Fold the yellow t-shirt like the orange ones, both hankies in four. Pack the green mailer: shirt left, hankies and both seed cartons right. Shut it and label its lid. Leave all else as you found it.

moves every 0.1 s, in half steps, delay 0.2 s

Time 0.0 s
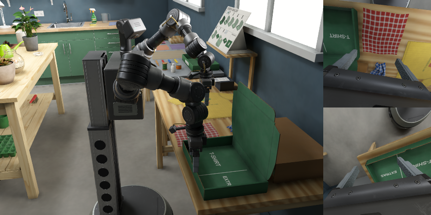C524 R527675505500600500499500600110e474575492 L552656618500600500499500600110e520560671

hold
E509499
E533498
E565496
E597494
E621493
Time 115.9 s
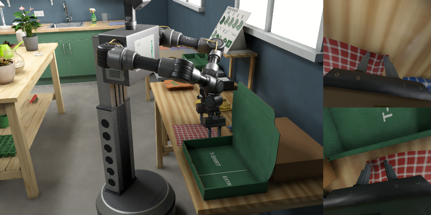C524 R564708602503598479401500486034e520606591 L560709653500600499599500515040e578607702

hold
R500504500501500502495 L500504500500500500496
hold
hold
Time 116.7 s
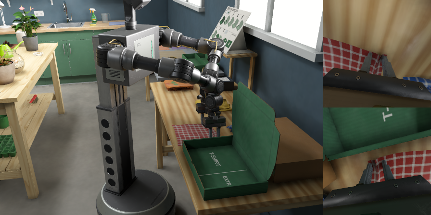C524 R564708602503598479401500486024e520606591 L559709653500600499599500515023e578607702

hold
R500504500500500500495 L501504502502500499496
hold
hold
hold
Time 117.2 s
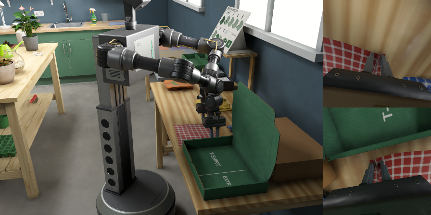C524 R564708602503598479401500486019e520606591 L559709653500600499599500515019e578607702

R500504500500500500495 L500504500500500500494
hold
hold
hold
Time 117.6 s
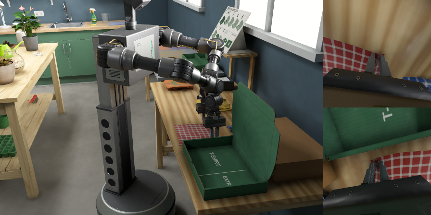C524 R564708602503598479401500486014e520606590 L559709653500600500599500515014e577607701

R500504500501500502496 L500504500500500500496
hold
hold
hold
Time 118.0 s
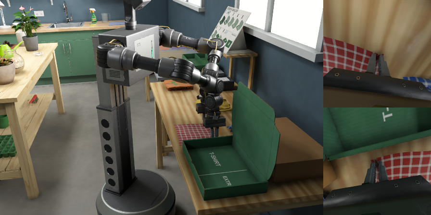C524 R564708602503598479401500486010e520606591 L559709653500600500599500515009e577607701

R499504498500500500497 L500504500500500500497
hold
L500504500501500502504
hold
R499504498500500500495 L498504501500500500495
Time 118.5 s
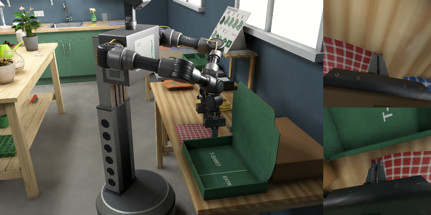C524 R564708602503598479401500486005e520606590 L560709653500600499599500515004e577607702

hold
hold
hold
hold
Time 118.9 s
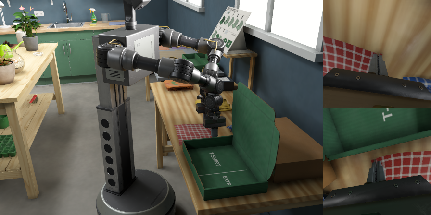C524 R564708602503598479401500486002e520606590 L560709653500600499599500515002e578607702

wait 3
R497498499 L496500500
R495492498 L493492499
R490482498 L488482499
R486474498 L484474499
R479470498502500499500 L477470498e499476489
R471468497504500500500 L471468497501500497500
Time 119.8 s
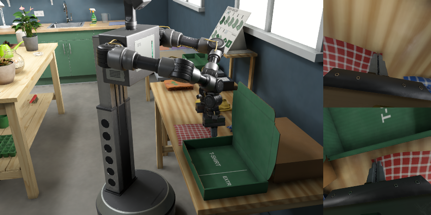C524 R563706602503598479401500486002e519603587 L558706653500600499599500515002e578606701

R467470497508500498500 L467468497502500495500
R466472495510500497500 L465470498502500495500
R465472498512500496500 L462472497502500495500
R465472498510500497500 L464472496
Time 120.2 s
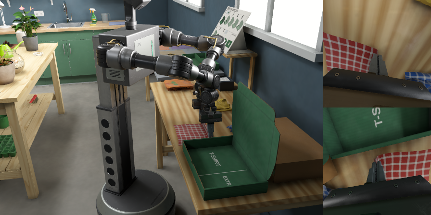C524 R557700601505598483401502486002e515598578 L552700652503600500599497515002e577601697

R470474498510500497500e478474457 L469474496500500496500
R474480498508500498500e483478466 L475480499
R481486498 L479486499501500497500
R487490500504500498500 L487490500
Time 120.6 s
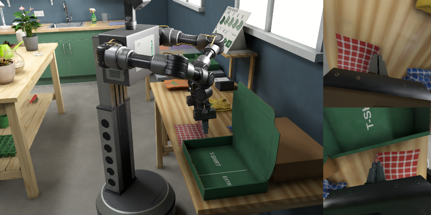C524 R550694601507599490401506486002e511593569 L545694652506600500599494515002e575598693

L493494499
R497498499
L500500500
hold
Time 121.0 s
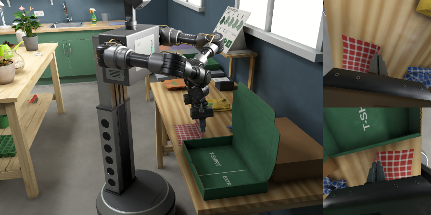C524 R548693601508599492401507486002e509592566 L542693651507600501599493515002e574597691

hold
hold
R496502500502500499500 L496502500501500497500e493492486
R491506500503500496500 L491506500500500496500e489488479
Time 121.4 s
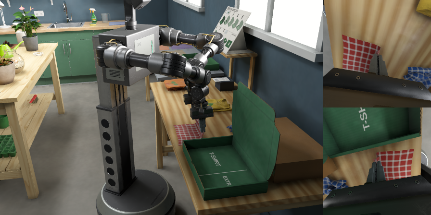C524 R548693601508599492401507486002e509592566 L543693652506600501599493515002e574597691

R484510499504500494500 L486510498501502493500e485492472
R479514498504502494500 L480512497501502493500e480496465
R472516499505502493500 L477516498502504490500e474504457
R470518499506502490500 L473520500502504490500e471512456
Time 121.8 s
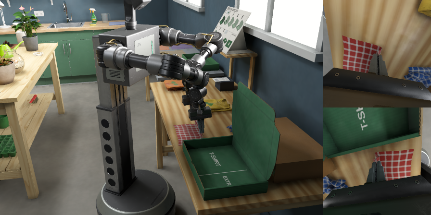C524 R545694600511599494401510487002e507594563 L540695651511599501598489514002e571595686

R467520497508502489500 L470520499501504488500
R467522497508502489500 L470520498501504488500
R467522497508502489500 L470522498503504487500
R468520499508504489500 L470520498503502487500
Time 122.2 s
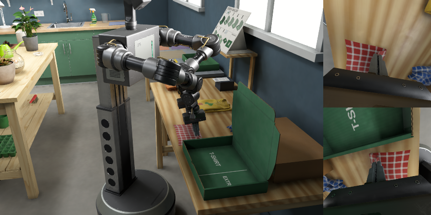C524 R539699600518598499402518489002e500599555 L534699651518598501598482511002e565598676

R468522499505502493500 L470522499
R468524499 L470524499500502496500
R472522499 L473522500
R477518498 L478518500
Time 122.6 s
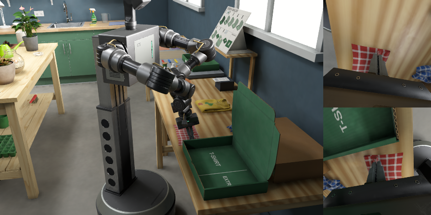C524 R532703599523597502403523491002e494604550 L528703651524597502597476510002e557603669

R483514497 L484512499
R487510497 L487510500
hold
L498502501
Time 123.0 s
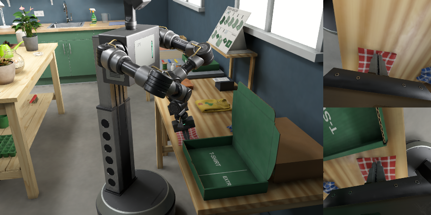C524 R528706599523597502403523491002e492607548 L524706650525597502596475509002e554607666

R500500500
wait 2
R497498499499500498510 L497498499500500500510
R496498500499500498518 L496498500500500500518
R496498500 L496498500
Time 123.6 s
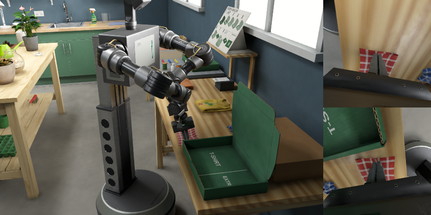C524 R528707599523597502403523491002e492607548 L524707650524597502597475509002e554607666

R496498500500500500526 L496498500500500500515
R496496500 L496496500
R496496500 L496496500
hold
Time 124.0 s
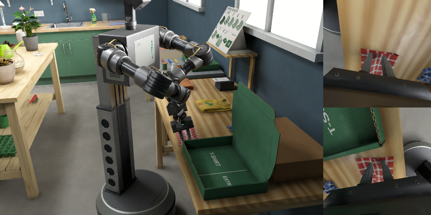C524 R527706599524597501403524491030e492606548 L523706650524597502597476509030e554607665

hold
hold
hold
R501496502501500502500 L500494500499500503500
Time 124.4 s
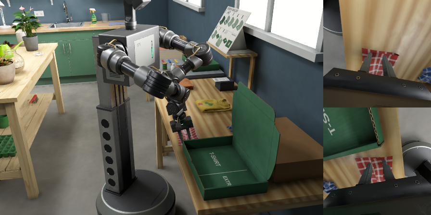C524 R527706599524597501403524491030e492606548 L523706650524597502597476509030e553606665

R502490504500500504500 L500488500500500504500
R504482507499500507500 L504482503499500507500
R505476509500500509500 L506478504500500509500
R508470512499500512500 L506470504499500512500
R508464512498500514500 L506466504498500514500
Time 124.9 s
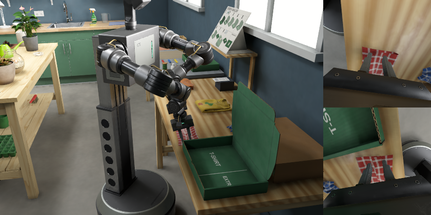C524 R527703600521598502403521491030e494603549 L523703651521598502597479509030e557604668

R508466512497500513500 L506468504497500513500
R507472510498502510500e522470520 L506474504498500510500
R505480509500500509500e516474514 L504480503499500507500
R502486504 L503486501501500506500
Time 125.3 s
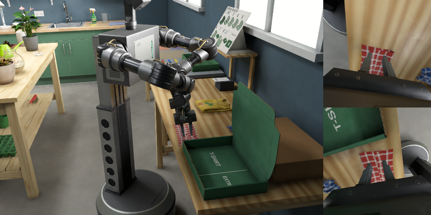C524 R529697602512599501401512491030e499597554 L524697651512599500599488509030e563599675

R501492502499500503500 L502492499
hold
hold
hold
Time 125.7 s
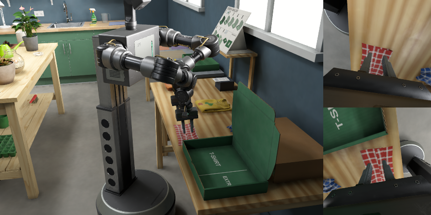C524 R529694603509600500401509491030e500594555 L525694651509600500599491510030e565597677

R503506501501500502500 L501504497
R505510502500500504497 L504510495499500503497
R508516503500500504500 L509516491498500505500
R511520503498500505500 L512520489499500507500
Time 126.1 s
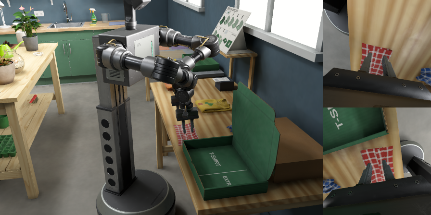C524 R530695603507600500401507491027e501595556 L525695651508600500599492509030e565598677

R513526504499500507500 L515526486500500509500
R515530503498500510497 L516530483498500510497e508518516
R515534503498500510500 L517532480498500510500e508520516
R513534504500500509500 L514532484498500510500
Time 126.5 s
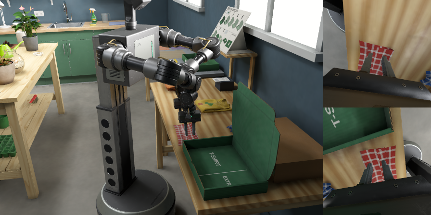C524 R532700604502600500400502491024e504599560 L528700648502600500600498509024e568602681

R509532504 L509532491
R505528502 L504528495
R500522500 L501522497
R500516500 L499516498
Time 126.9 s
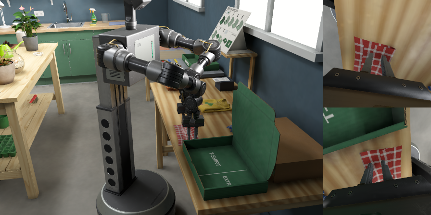C524 R535707604498600500400498491024e506604563 L530707646498600500600502509024e568607683

hold
hold
R500502500
hold
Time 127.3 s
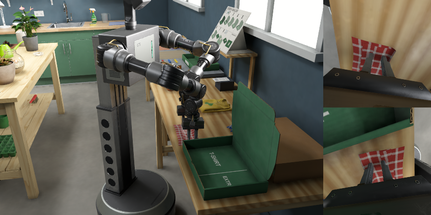C524 R535709604498600500400498491024e506605564 L530709645498600499600502509024e568609683

hold
R497502499500500500506 L497502499500500500506
R493502499500500500512 L493502499500500500512
R491502500 L491502500
R493502499500500500506 L491502500500500500515
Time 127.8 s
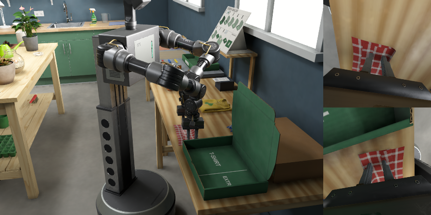C524 R534709604498600500400498491036e506605563 L530709645498600499600502509027e568609683

R493502499 L493502499
R493502499500500500507 L493502499500500500506
R490502498 L493502499
R492502497500500500506 L493502499500500500507
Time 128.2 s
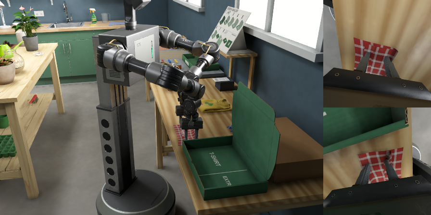C524 R533709604498600500400498491048e506605563 L528709645499600499600501509048e567609682

R492502497 L491502500
R493502499 L493502499
L496502500500500500500
hold
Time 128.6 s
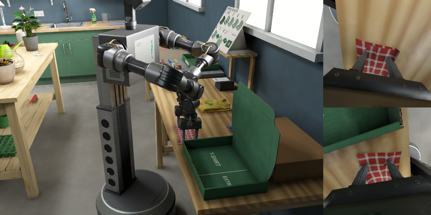C524 R531709604499600500400499491054e505605562 L527709645499600500600501509055e566609681

R497502499
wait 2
R496502500500500500506 L497496499
R493502499500500500512 L498490501500500500490
R492502497 L504486500500500500490
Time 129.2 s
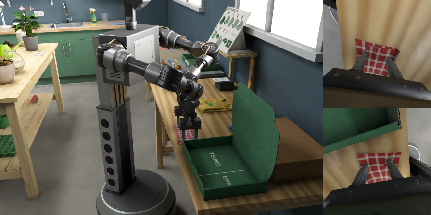C524 R531709604499600500400499491054e505605562 L527709645499600500600501509054e566609681

R492502497500500500506 L510486502499500498474
R493502499 L514492502
R493502499500500500507 L514496502502500499480
R491502500 L512502501
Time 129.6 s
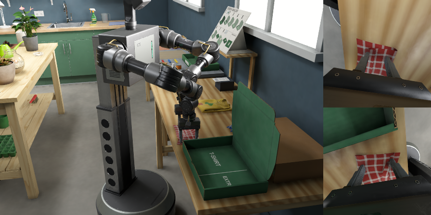C524 R529709604499600500400499491072e504605561 L528706645500600499600500509038e567607682

R491502500500500500506 L506506499
R490502498 L503510501
R493502499 L500512500
L500512500
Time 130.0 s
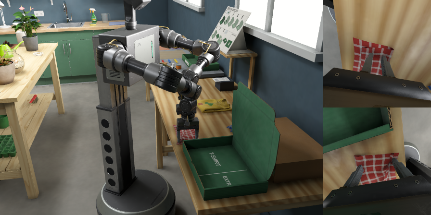C524 R528709604499600500400499491084e503606560 L530707645500600500600500509025e567608682

R497502499 L500510500
L500506500
hold
hold
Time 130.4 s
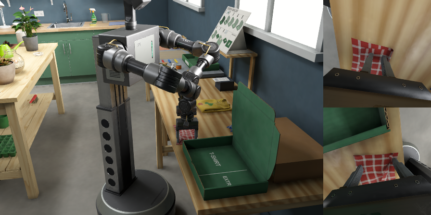C524 R527709604499600500400499491084e503606560 L530709645500600500600500509025e567609682

L497504499499500498506
L493504499499500498512
L491504500
L491504500500498500515
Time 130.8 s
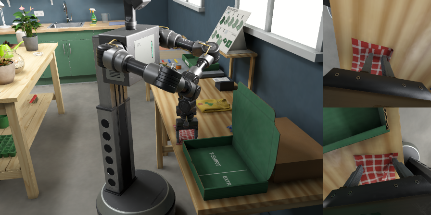C524 R527709604499600500400499491084e503606560 L530709645500600500600500509024e567609682

L495504498
L493504499500500500507
L493504499
L493504499500500500507
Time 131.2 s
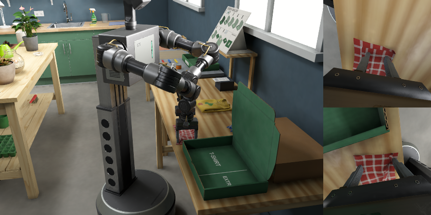C524 R527709604499600500400499491084e503606559 L528708645500600500600500510047e566609681

L491504500
L491504500500500500507
L491504500e493498490
L491504500
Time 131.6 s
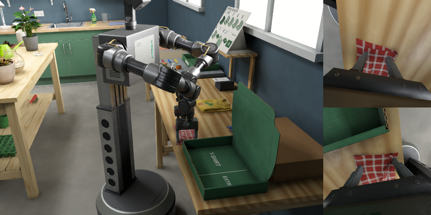C524 R527709604499600500400499491084e503606559 L526709645500600500599500510060e566610680

hold
hold
hold
R500494500 L498498501
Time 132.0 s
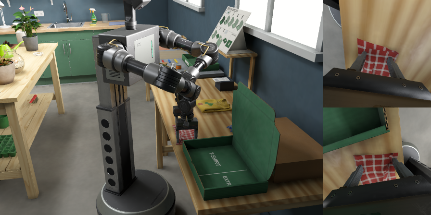C524 R527709604499600500400499491084e503606560 L525709645500600500600500510060e565609679

R500488500500500500497 L498490501
R503478501 L503480501
R506472499500500500484 L508472503500500500492
R520470499 L516470505
R533472499500500500486e513470511 L527472509500500500486
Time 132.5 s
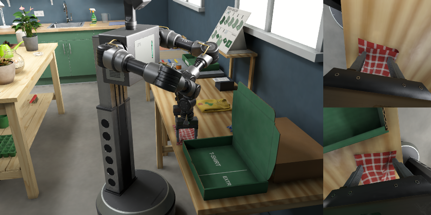C524 R527706604499600500400499491074e503603559 L526706645500600500600500510061e566606680

R541474497 L532474510
R542476494500500500490 L535478511500500500496
R538480496 L531480509
R530484498499500498495 L524484508
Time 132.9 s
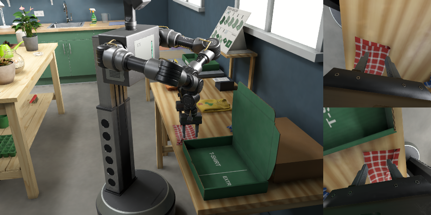C524 R533701603499600500400499491055e505599561 L530701646500600500600500510047e569603683

R523488497 L518486504
R516490496 L513492504
R508494498 L508496503
L503498501500500500497
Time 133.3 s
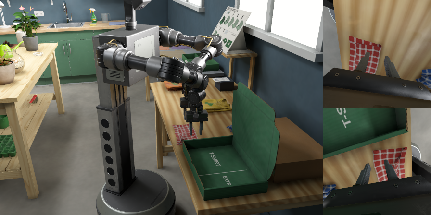C524 R540697602500600499400500491040e507596563 L536697648500600500600500510043e572599688

hold
hold
hold
hold
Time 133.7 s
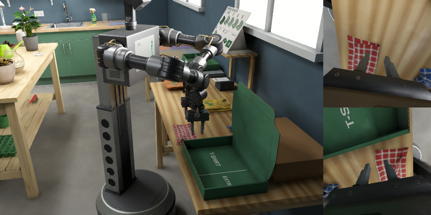C524 R541696602500600499400500491040e507595563 L537696648500600500600500510040e572598688

hold
R500506500 L500506500
R501512497501500502500 L500512500501500502500
R502520495 L501520502499500503500
R502524495500500504500 L502524504500500504500
R502532495 L502530504
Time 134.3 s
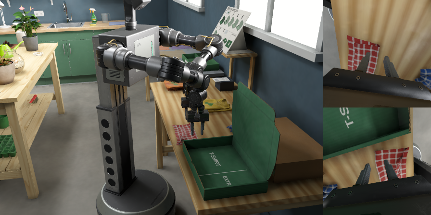C524 R541698602499600500400499491040e507597563 L537698648499600500600501510040e572600688

R502536495499500503500 L503536501499500503500e499520503
R500534496 L500534500e499520503
R499528498 L500528500
R500522500 L498522501
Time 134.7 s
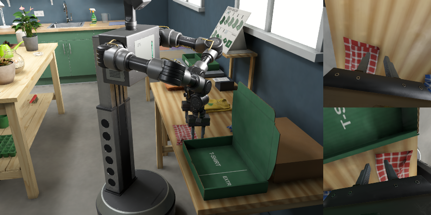C524 R541704601497600499400497491040e508601565 L537704648497600500599503510040e572604689

R500516500 L500516500
R500508500
hold
hold
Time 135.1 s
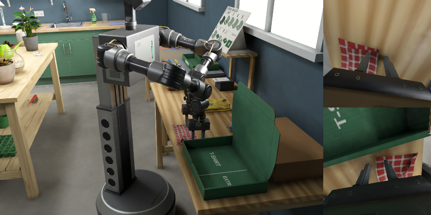C524 R541709600497600499400497491040e508605566 L537709648497600499599503510040e572608689

hold
R498502501500500500494 L498502501500500500494
R496502500500500500489 L496502500500500500489
R494500501
R495500498500500500492 L496502500500500500493
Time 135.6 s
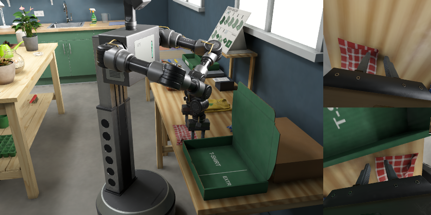C524 R541709600497600499400497491031e508605566 L537709648497600499599503510031e572608689

R496502497 L496502500
R496502497500500500494 L495502498500500500495
R496502500 L493502499
R493502499500500500495 L495502498500500500493
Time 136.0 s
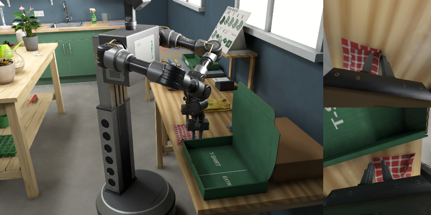C524 R540709600497600499400497491018e507605565 L536709648496600499599504510019e572608689

L493502499
R495502498500500500496 L493502499500500500497
R493502499
R493502499500500500497 L493502499500500500497
